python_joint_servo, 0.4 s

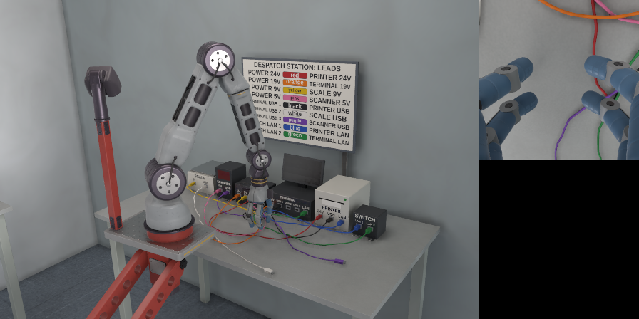R joints 39 22 143 2 15 -46, 527 -210 894, 0 1 -100, 100 7 0, 44, tips 18 -30 147, 18 30 147, -18 30 147, -18 -30 147. Torso joints 441. Base. Camera -838 -1025 1661, 80 52 -31, 54 -84 -4
arm.servo_j([0.687, 0.388, 2.488, 0.040, 0.270, -0.800])
arm.gripper.move(0.044)
arm.move_thumb(0.018, -0.030, 0.147)
arm.move_index(0.018, 0.030, 0.147)
arm.move_middle(-0.018, 0.030, 0.147)
arm.move_ring(-0.018, -0.030, 0.147)
torso.move(0.441)
base.move(0.000, 0.000, 0.000)

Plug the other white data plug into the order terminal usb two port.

arm.servo_j([1.060, 0.414, 2.496, 0.008, 0.238, -0.839])
